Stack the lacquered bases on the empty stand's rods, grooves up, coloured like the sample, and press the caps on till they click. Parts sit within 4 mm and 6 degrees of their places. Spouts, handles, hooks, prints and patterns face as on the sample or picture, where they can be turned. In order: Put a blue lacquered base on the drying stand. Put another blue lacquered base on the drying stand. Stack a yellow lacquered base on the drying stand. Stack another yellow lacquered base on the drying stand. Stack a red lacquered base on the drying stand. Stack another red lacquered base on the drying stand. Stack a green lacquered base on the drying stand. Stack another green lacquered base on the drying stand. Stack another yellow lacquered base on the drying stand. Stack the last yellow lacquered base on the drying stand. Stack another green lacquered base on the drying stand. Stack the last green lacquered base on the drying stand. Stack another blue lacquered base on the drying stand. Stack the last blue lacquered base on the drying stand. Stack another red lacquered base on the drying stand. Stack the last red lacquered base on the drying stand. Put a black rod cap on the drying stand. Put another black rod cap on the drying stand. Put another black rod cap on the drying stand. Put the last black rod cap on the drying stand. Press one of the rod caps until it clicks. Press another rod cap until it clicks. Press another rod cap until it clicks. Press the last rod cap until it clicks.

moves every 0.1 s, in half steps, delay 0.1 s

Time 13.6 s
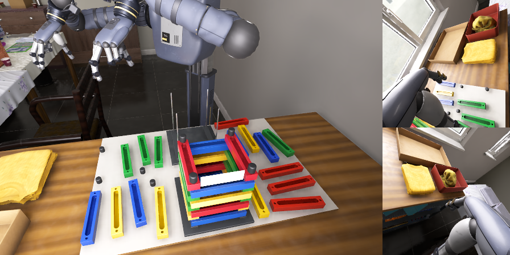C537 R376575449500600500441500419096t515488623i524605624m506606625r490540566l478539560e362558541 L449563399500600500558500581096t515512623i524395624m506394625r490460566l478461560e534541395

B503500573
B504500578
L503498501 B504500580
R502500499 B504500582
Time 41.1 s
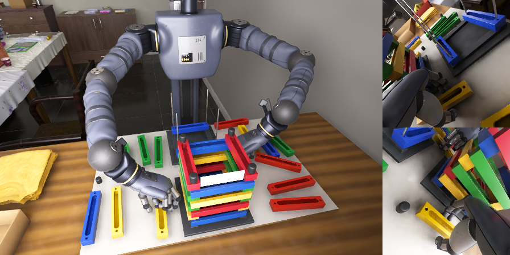C537 R479637337503598479599500517041t515519624i523575626m506575625r490540566l478539559e429579412 L543637381500600500599500514041t515481624i524425626m506425625r490459566l478461559e606578449

hold
R500500500 Lt500495500i500505500m500504500
L500500500498500501500t500487500i500512500m500512500
Li500513500m500512500
Lt500489500i500512500m500512500
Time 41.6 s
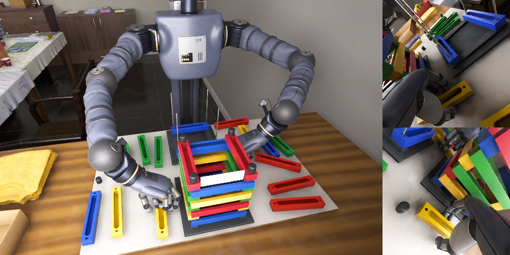C537 R479637337503598480599500517041t515519624i523575626m506575625r490540566l478539559e429579412 L543637381500600499599500514025t515473625i524434626m506433626r490459566l478461559e607578449

Lt501497499i499502499m500502499
L500496500t502486496i498505498m500505497r500500497l501500498
L501474502t503476491i498508496m499508495
L500444504502500499500t503475491i498511496m499510495l501500497
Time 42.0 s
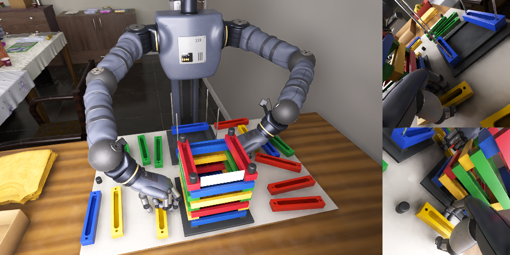C537 R479637337503598480599500517041t515519624i523575626m506575625r490540566l478539559e429579412 L543636381500600499599500514024t515473625i524434626m507434626r490459565l479461558e607578449

L499420517t502475492i498514496m499513495r500500497e517452508
L499406532l500500498e527444516
Re498496501 L499402543501498502500r500500497l500500498e535450525
Ri501499499 L499404550i499514496r500500497l500500498e535456533
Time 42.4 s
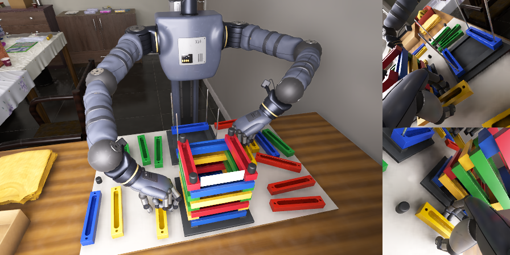C537 R479637337504598480599500517041t515519624i523575626m506575625r490540566l478539559e429579412 L543619386500600500599500514023t515472624i523435626m506435625r491460562l479461556e610569451

L499406555500498500500e530454533
L497410556500498500500t502475491r499500497l500499498e527458532
Ri500501500 L490410556e520458528
Ri500501501 L482410554500498500500e515456524
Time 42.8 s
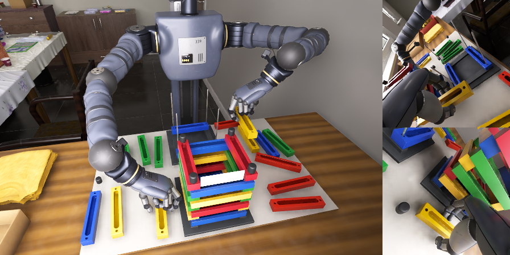C537 R479637337503598480599500517041t515519624i524574625m506575625r490540566l478539559e429578412 L542596399500600499599500516022t515472624i524435626m506435625r490460558l479460553e618557459

L462426557502496499500i498513496r500499498l500499498e504460514
L442438555e491460501
L421466547503498501500e475466483
L411490535r500498499e470476474
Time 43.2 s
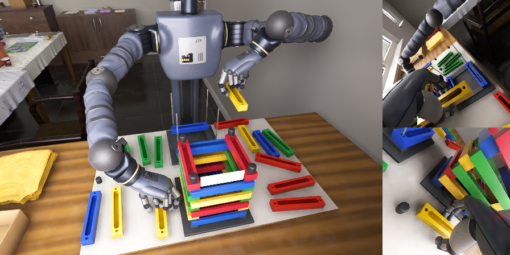C537 R480637337503598480599500517041t515519624i524575626m506575625r490540566l478539559e429578412 L531583410500600500598500518022t515472624i524435626m506435625r490459556l478459551e616549460

L423508524500498500500
L447512517
L475510509
hold
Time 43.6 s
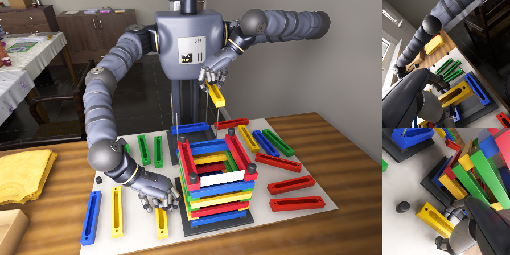C537 R479637337504598480599500517041t515519624i524575626m506575625r490540566l478539559e429578412 L519585414501600500598499519022t515472624i524435626m506435625r490457556l478459551e612547455

hold
hold
L498504501498498504500
Ri499500500 L499510503496498505500
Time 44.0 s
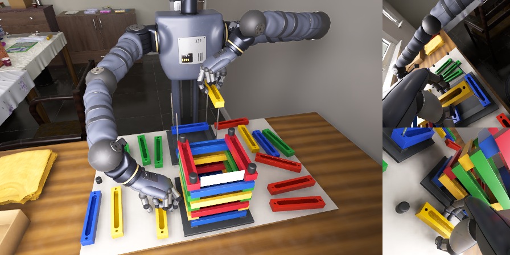C537 R479637337503598480599500517041t515519624i524575626m506575625r490540566l478539559e429578412 L519585414500600500598500519022t515472624i524435626m506435625r490457556l478459551e611547455

L501518502497498502500
L502522499
L500530500
L500540500
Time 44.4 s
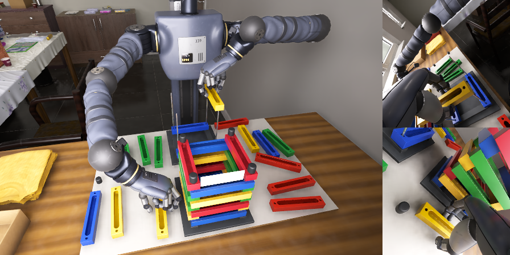C537 R479637337503598480599500517041t515519624i523575626m506575625r490540566l478539559e429578412 L519591414498600498598502520022t515472624i524435626m506435625r490457556l478459551e613550456

Ri501500500 L500562500e507520500
L502582499
L500592500
L500592500
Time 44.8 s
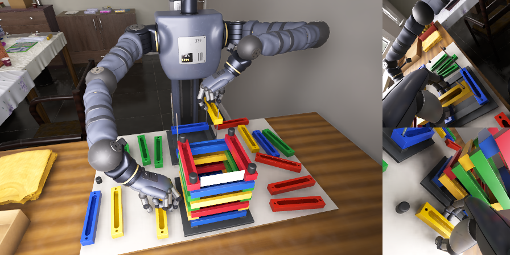C537 R479637337503598479599500517041t515519624i524575626m506575625r490540566l478539559e429578412 L519604414498600498598502520022t515472624i524435626m506435625r490457556l478459551e614554455

L501590502
L501586502e500538496
L498566501498500501500e498526497
L498544501e499516498
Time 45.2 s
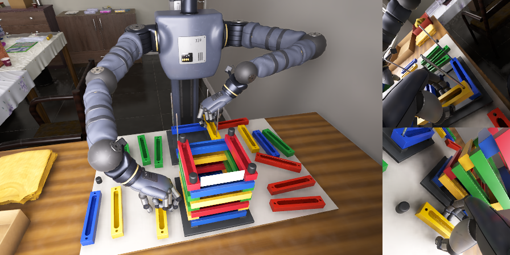C537 R479637337503598480599500517041t515519624i524575626m506575625r490540566l478539559e429578412 L519623414498600498598502520022t515472624i524435626m506435625r490457556l478459551e614564454

L501522502
hold
L500500500
hold
Rt500503501i500495500m500496500 Lt502481494i499510497m500509496
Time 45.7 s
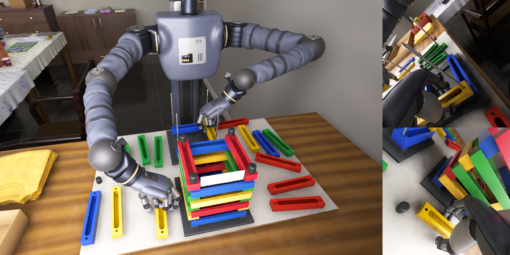C537 R479637337503598480599500517041t515519624i524575626m506575625r490540566l478539559e429579412 L519627414498600497598503520022t515472624i524435626m506435625r490457556l478459551e613566454

Rt500511500i500488500m500488500 Lt501494499i500503499m500503499
R500500500502500499500t500511500i500487500 L500500500499500498500t500501500i500499500m500499500
Rt500512500i500488500m500488500 Lt500502500i500498500m500498500
Rt500500499i499498500m500500499 L500496500t500503500i500497500m500497500
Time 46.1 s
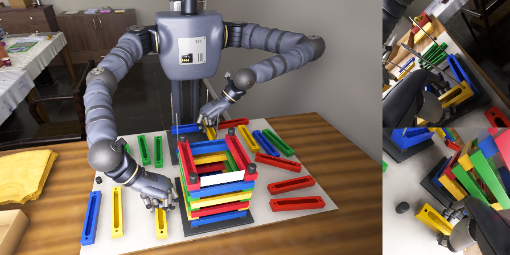C537 R480637337504598480599499517024t515526625i525565626m506565626r490540566l478539559e430579412 L519627414499600497598502520026t515474624i524433626m506433626r490457556l478459551e613566454

Rt501510497i499496498m500497498r500500499l501500499 L500474500t500504500i500496500m500496500
R500498500t502520493i498492496m500493496r500500497l501500497 L502446499501498502500t500508500i500492500m500492500r500500503l500500503
R500474500t503525492i498489496m500490496 L506420494501490502500t500506500m500494500r500501504l500501503
R498446504i498488496r500500497 L511404491500480500500r500502507l501502506e507442515
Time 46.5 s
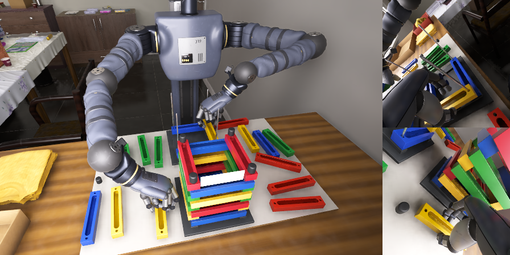C537 R479635337504598481599500517023t515527624i524565625m507565625r490540564l479539557e429578412 L519617414498600497597503523040t515481624i524426626m507426626r490458558l478459553e614561455

R494424520497500499500i498487496m499489496r500500497l501501497 L513398487502470499500r500501504l500501504
R488414538e428452517 L515400486502466499500r500499503l500500503
R482412554r500500497e421448524 L517408482500464500500r500500502l500500502e500466512
R480416562r500501497l500500498 L522418479500464500500e501448521
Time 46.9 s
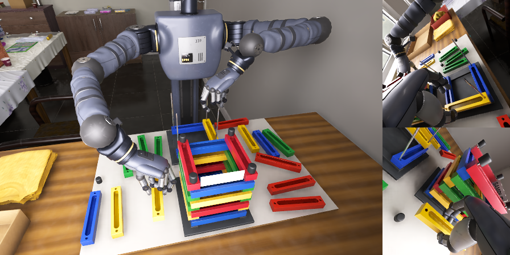C537 R478620342504598479599500517022t515527624i524565625m506565625r490540561l479540554e420571414 L522598411499600498590502543042t515482624i524425626m507425626r490458563l478460557e615551458

R480422567 L528438473500464500500
R482420566 L532450468500464500500r500500502l501500501
R482420566r500501498l500501498 L537472465502464499500r500500502
R483424567503498501500 L543490459502464499500i499501500r500501501
